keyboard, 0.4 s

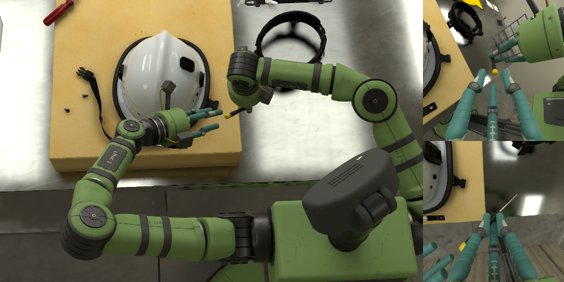R 154 1456 695, 14 98 10, 79 -18 58, 14. L 65 1424 645, 82 39 41, 41 -91 4, 34. Camera 2586, 4 92 38, 100 -4 0

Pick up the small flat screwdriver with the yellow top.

R> d2 r2 w1 e5 l1 x14 L> d3 f2 w3 k3 q2 l3
